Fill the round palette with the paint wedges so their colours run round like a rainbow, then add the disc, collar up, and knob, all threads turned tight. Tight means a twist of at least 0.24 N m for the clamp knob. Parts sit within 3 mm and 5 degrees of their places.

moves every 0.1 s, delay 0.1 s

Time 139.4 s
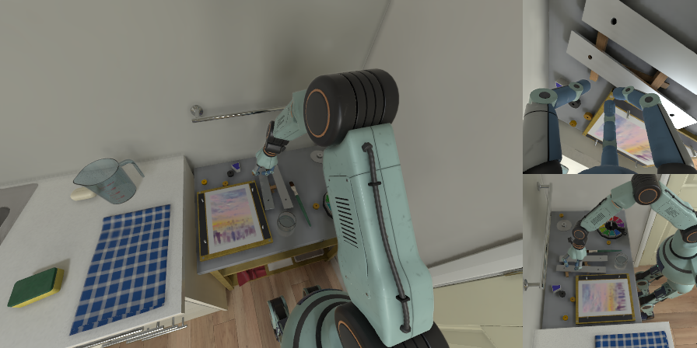C551 R502659376477596514516518403029t500460646i512507646m488506646e531539308

R556500474502517498500
R555501475501519499500
R556501475500525500500
R554501475500530502500
R543502480500531504500
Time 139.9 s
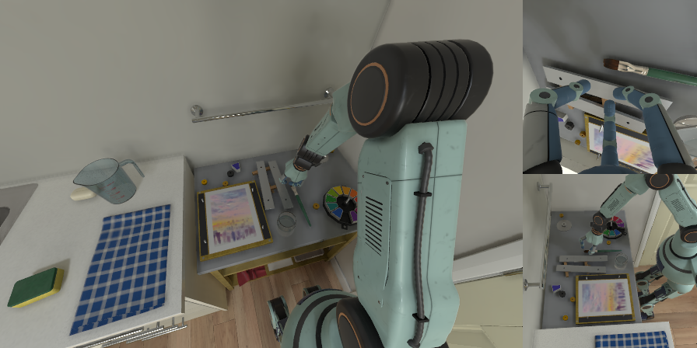C551 R532659362485596524478520405029t500460646i512507646m488506646e543528299

R532504486499530505500
R526506489498530505500
R524507489499528506500
R518513492500520504500
R511519494500511501500
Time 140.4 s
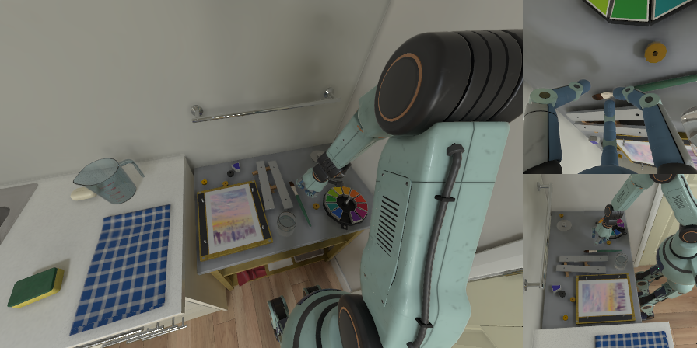C551 R548662355490595530431515429029t500460646i512507646m488506646e549525296

R505517498
R502510499500501500500
R500503500
R500502499
R499501500
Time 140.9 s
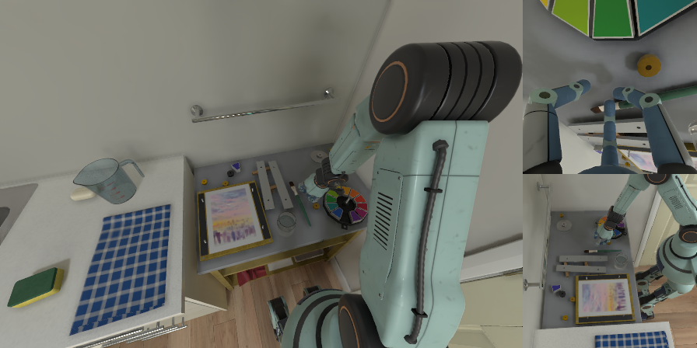C551 R550667354491595530426514434029t500460646i512507646m488506646e551529300

hold
hold
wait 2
R497492502500498500500
R492486503500495499500
R486488505500485495500
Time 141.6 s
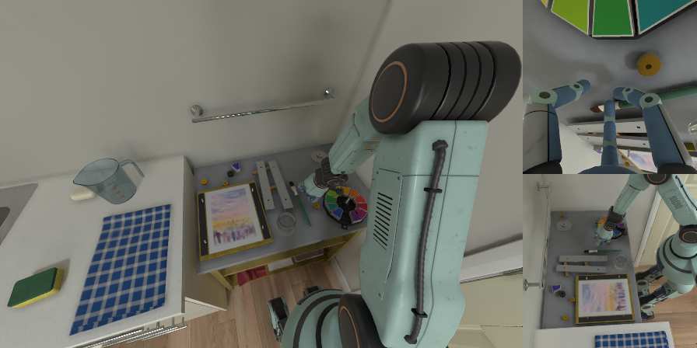C551 R550667354491595530427514434029t500460646i512507646m488506646e550528299

R480493509500475492500
R477496511500470492500
R475497511500467492500
R463498516501460491500
R449498522500454490500
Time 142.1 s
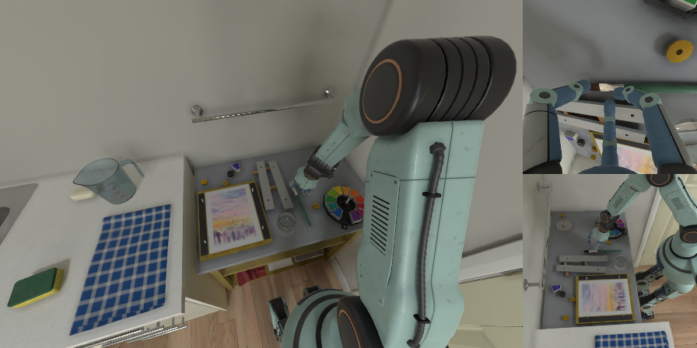C551 R539663359490596526465521409029t500460646i512507646m488506646e545527298

R443499524499460492500
R442500524498469495500
R443500524497477498500
R443500525497482499500
R443500525497482500500
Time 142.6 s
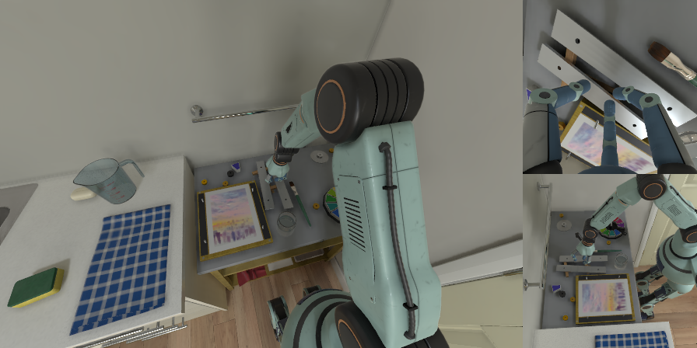C551 R510662371488598516531519407029t500460646i512507646m488506646e533536305

R443500524498481500500
R443500524499485500500
R446502523500491500500
R460507517500496501500
R475511511
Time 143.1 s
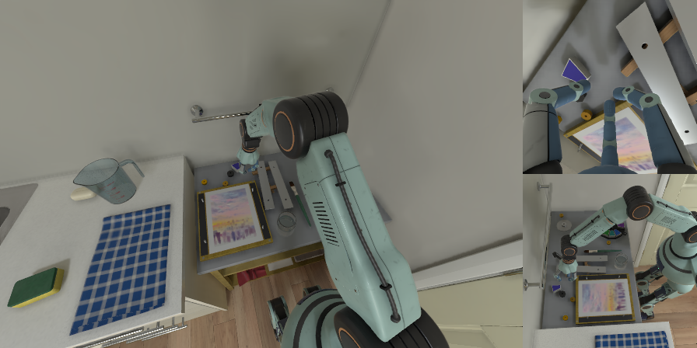C551 R479663384486599508557515419029t500460646i512507646m488506646e519552313

R488508505501500501500
hold
R500500500
hold
Rt500489501
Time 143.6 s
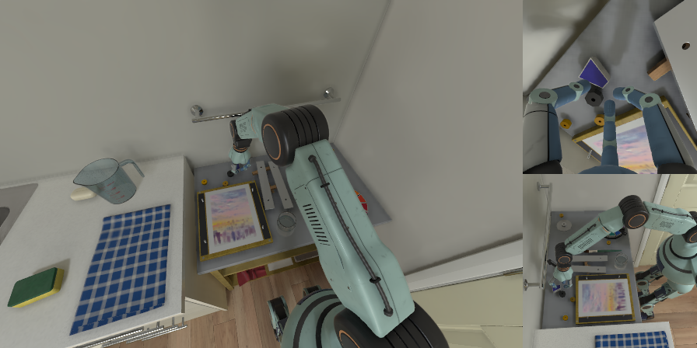C551 R472666386485599508557515420029t500460646i512507646m488506646e515558316

Rt500490500
Rt500490500
Rt500491500
hold
Rt500494500
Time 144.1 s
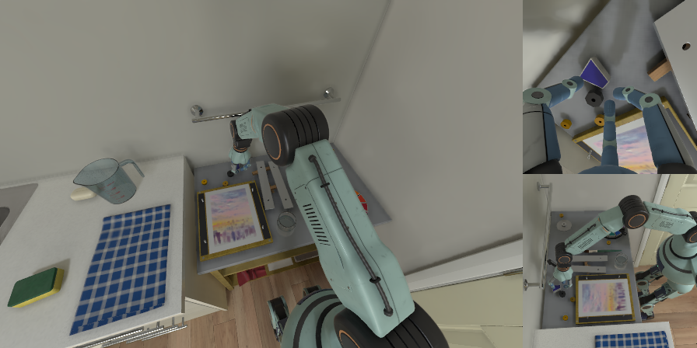C551 R472666387485599509557516420037t500448646i512507646m488506646e515558316

Rt500496500
Rt500496500
hold
hold
R500502503500499500500
R499505505
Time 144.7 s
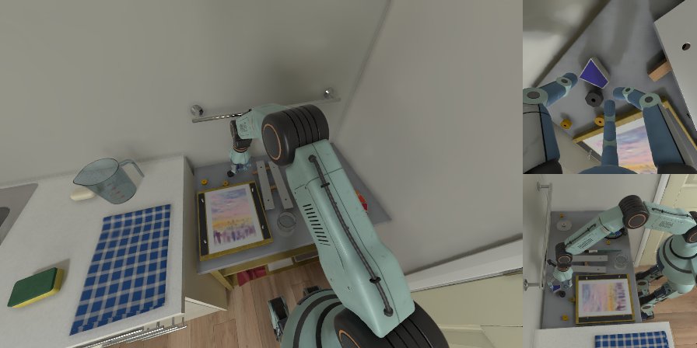C551 R472666387485599509557516420042t500440646i512507646m488506646e515558316

R499507506500498500500
R499509505
R499509504500499500500
R500509502
R500507501
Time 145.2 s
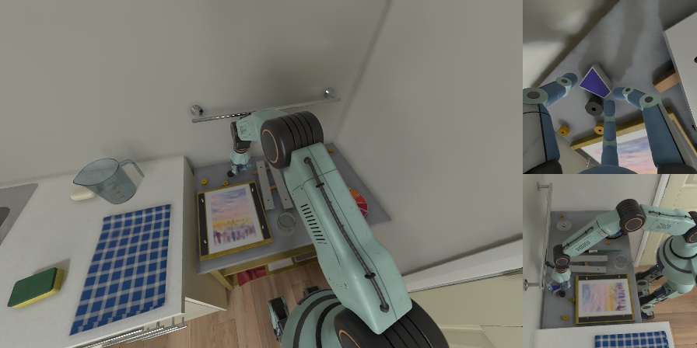C551 R472670389485599508559515421042t500440646i512507646m488506646e514562318

R500506500
R500504499
R500502500
R500501500
hold
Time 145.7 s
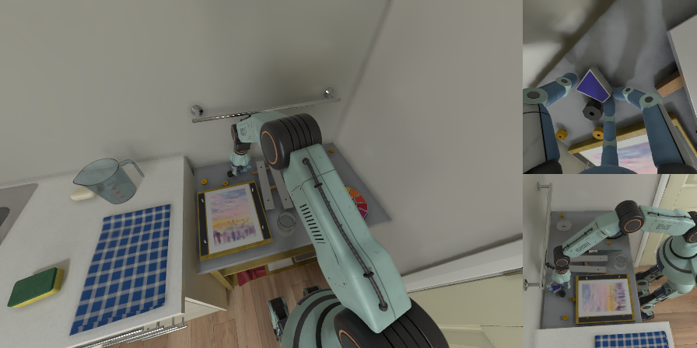C551 R472672389485599508559515421042t500440646i512507646m488506646e514564318

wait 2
Rt500511500
hold
Rt500511500
Rt500510500i500499500
Rt500510499i499497500
